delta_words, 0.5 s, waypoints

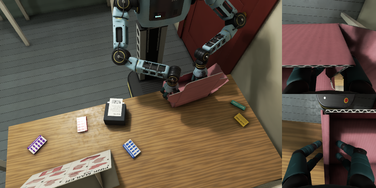R 183 1104 636, 1 100 1, 93 -1 36, 33, tips 19 -25 131, 19 24 131, -19 25 131, -19 -25 131. L 387 1116 718, 12 93 -34, 95 0 32, 0, tips 18 6 130, 19 -8 130, -19 -2 130, -19 12 131. Base. Camera 1140, 0 87 50, 100 0 0

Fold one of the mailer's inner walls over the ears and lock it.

R left 21 up 72 near 9 tipaway 0 open 1t500500500i500500500m500500500r500500500 L left 1 down 9 tipaway 0t501488495i500519491m500516491r500479490
